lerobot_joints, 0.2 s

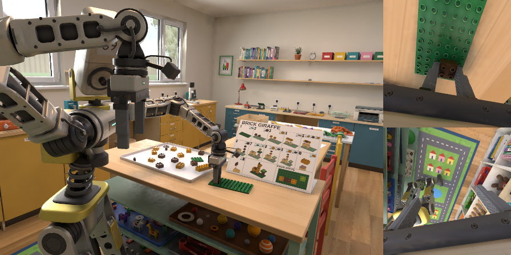R joints 18 134 4 107 139 -99 15, 278 -373 383, 0 0 -100, 0 -100 0, 110. L joints 97 42 -118 84 -83 67 16, 502 257 25, 1 0 -100, -39 -92 -1, 31. Torso joints 452. Base. Camera 423 -883 514, -4 98 -21, 100 5 4
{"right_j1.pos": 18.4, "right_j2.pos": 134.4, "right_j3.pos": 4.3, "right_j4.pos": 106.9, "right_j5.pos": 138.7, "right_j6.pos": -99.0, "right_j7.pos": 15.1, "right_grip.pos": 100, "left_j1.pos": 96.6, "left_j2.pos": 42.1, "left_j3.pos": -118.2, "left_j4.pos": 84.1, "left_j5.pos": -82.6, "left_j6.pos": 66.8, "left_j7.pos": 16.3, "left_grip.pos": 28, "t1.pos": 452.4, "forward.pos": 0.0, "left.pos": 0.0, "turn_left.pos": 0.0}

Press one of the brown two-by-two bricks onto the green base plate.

{"right_j1.pos": 18.3, "right_j2.pos": 134.5, "right_j3.pos": 4.3, "right_j4.pos": 106.9, "right_j5.pos": 138.7, "right_j6.pos": -99.0, "right_j7.pos": 15.1, "right_grip.pos": 100, "left_j1.pos": 96.3, "left_j2.pos": 42.1, "left_j3.pos": -118.0, "left_j4.pos": 83.6, "left_j5.pos": -82.0, "left_j6.pos": 66.9, "left_j7.pos": 15.7, "left_grip.pos": 41, "t1.pos": 452.5, "forward.pos": 0.0, "left.pos": 0.0, "turn_left.pos": 0.0}
